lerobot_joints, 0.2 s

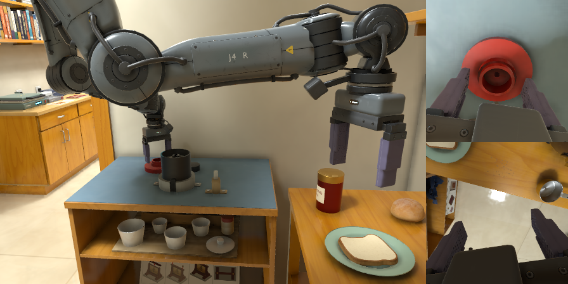R joints 22 8 7 79 23 -103 -32, 538 -384 1108, 0 0 -100, 0 -100 0, 94. L joints 1 -10 36 79 29 -72 38, 329 415 896, 0 0 -100, 98 20 0, 76. Torso joints 729. Base. Camera 155 -770 1298, 31 91 -28, 95 -33 -2
{"right_j1.pos": 21.9, "right_j2.pos": 8.2, "right_j3.pos": 6.9, "right_j4.pos": 78.8, "right_j5.pos": 23.4, "right_j6.pos": -102.6, "right_j7.pos": -32.4, "right_grip.pos": 100, "left_j1.pos": 1.4, "left_j2.pos": -9.7, "left_j3.pos": 35.7, "left_j4.pos": 78.6, "left_j5.pos": 29.2, "left_j6.pos": -71.9, "left_j7.pos": 37.9, "left_grip.pos": 81, "t1.pos": 729.4, "forward.pos": 0.0, "left.pos": 0.0, "turn_left.pos": 0.0}

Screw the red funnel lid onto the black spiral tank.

{"right_j1.pos": 21.9, "right_j2.pos": 8.2, "right_j3.pos": 7.0, "right_j4.pos": 78.8, "right_j5.pos": 23.4, "right_j6.pos": -102.6, "right_j7.pos": -32.5, "right_grip.pos": 100, "left_j1.pos": 2.5, "left_j2.pos": -9.9, "left_j3.pos": 37.3, "left_j4.pos": 75.8, "left_j5.pos": 27.7, "left_j6.pos": -69.4, "left_j7.pos": 38.1, "left_grip.pos": 81, "t1.pos": 729.4, "forward.pos": 0.0, "left.pos": 0.0, "turn_left.pos": 0.0}
